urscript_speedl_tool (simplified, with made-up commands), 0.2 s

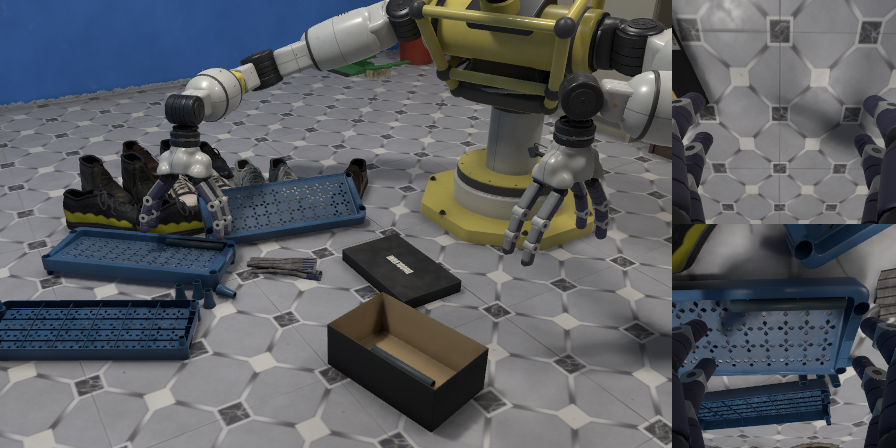R -436 898 1686, -5 97 -24, 98 0 -19, 200, tips 29 -113 234, 29 113 234, -29 113 235, -29 -113 234. L 507 737 1328, 1 100 0, 86 0 50, 202, tips 29 117 235, 29 -117 235, -29 -117 235, -29 117 235. Camera 1022, 0 47 88, 100 0 0

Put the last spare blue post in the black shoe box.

right: speedl(in_tool([0.033, -0.031, 0.079, 0.00, 0.00, 0.00]), a=5)
right: rq_move(1)
right: set_thumb([0.000, 0.000, 0.000])
right: set_index([0.000, 0.000, 0.000])
right: set_middle([0.000, 0.000, 0.000])
right: set_ring([0.000, 0.000, 0.000])
left: speedl(in_tool([0.000, 0.000, 0.000, 0.00, 0.00, 0.00]), a=5)
left: rq_move(0)
left: set_thumb([0.000, 0.000, 0.000])
left: set_index([0.000, 0.000, 0.000])
left: set_middle([0.000, 0.000, 0.000])
left: set_ring([0.000, 0.000, 0.000])
